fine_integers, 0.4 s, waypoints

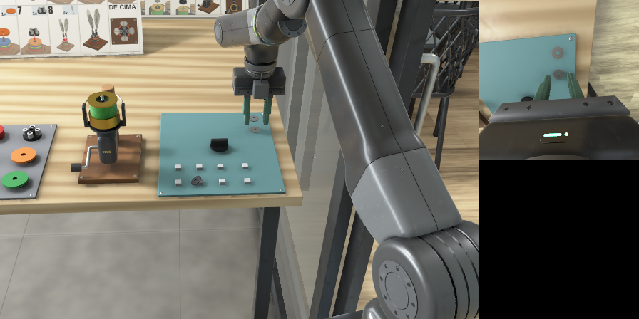R 728 -1 32, 0 0 -100, -20 -98 0, 33. Base. Camera -300 379 734, 76 -25 -60, -29 -96 4
72759,-73,3172,31258,-3119,-45,3308,0,0,0

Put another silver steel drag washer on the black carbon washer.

72790,81,1140,31249,-3119,-40,3308,6,6,1
